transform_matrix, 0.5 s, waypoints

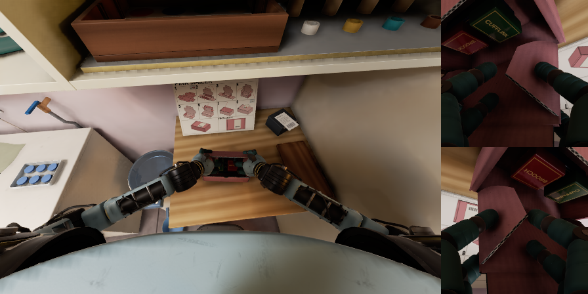R 410 -96 994, 66 31 -68, -52 85 -12, 27, tips 19 -23 131, 19 20 130, -19 21 130, -19 -21 131. L 412 33 994, 64 -35 -69, 57 81 11, 36, tips 19 27 131, 19 -25 131, -19 -25 131, -19 25 131. Base. Head 0 58. Camera 119 0 1556, 53 0 -85, 0 -100 0
right matrix: -0.543 -0.518 0.661 0.410 -0.431 0.847 0.310 -0.096 -0.721 -0.117 -0.683 0.994; gripper: 0.027; thumb: 0.019 -0.023 0.131; index: 0.019 0.020 0.130; middle: -0.019 0.021 0.130; ring: -0.019 -0.021 0.131
left matrix: -0.518 0.571 0.637 0.412 0.463 0.814 -0.352 0.033 -0.719 0.112 -0.686 0.994; gripper: 0.036; thumb: 0.019 0.027 0.131; index: 0.019 -0.025 0.131; middle: -0.019 -0.025 0.131; ring: -0.019 0.025 0.131
base: 0.000 0.000 0.000
head: 0.000 1.012

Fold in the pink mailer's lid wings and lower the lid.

right matrix: -0.355 -0.492 0.795 0.393 -0.446 0.836 0.318 -0.093 -0.821 -0.242 -0.516 0.971; thumb: 0.019 -0.022 0.131; index: 0.019 0.021 0.131; middle: -0.019 0.021 0.131; ring: -0.019 -0.020 0.131
left matrix: -0.324 0.540 0.777 0.396 0.468 0.805 -0.365 0.032 -0.822 0.246 -0.513 0.971; gripper: 0.037; index: 0.019 -0.025 0.130; middle: -0.019 -0.025 0.130
